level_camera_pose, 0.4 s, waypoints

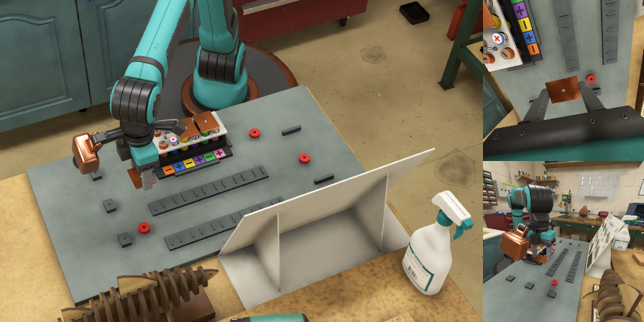R -157 1291 1032, 0 100 0, 43 0 -90, 58. Base. Camera 1411, 4 77 64, 100 -5 0
R461823508500600500543500410058 B500500500

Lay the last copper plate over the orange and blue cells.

R469822534500600500543500410054 B500501500
